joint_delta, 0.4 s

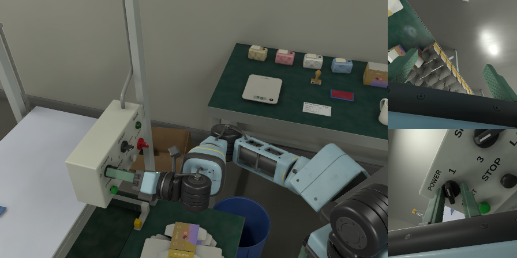R joints 68 73 -36 128 0 -95 -62, 496 -511 1257, 70 -71 0, -49 -48 -73, 28. L joints 159 10 -87 87 -40 102 -96, 298 -9 1352, 0 0 -100, 0 100 0, 110. Torso joints 472. Camera 619 135 1949, -35 -67 -66, -88 47 0

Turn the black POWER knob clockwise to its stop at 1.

R482525509538509506527538 L501501501502501500501500
